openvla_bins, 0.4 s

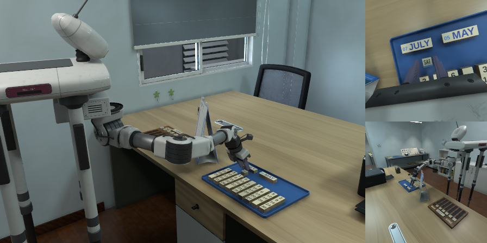R 296 214 1626, 42 73 54, 56 26 -79, 35. Base. Camera 1558, -3 -94 -34

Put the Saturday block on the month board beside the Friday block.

128 141 132 128 130 129 81 128 128 128
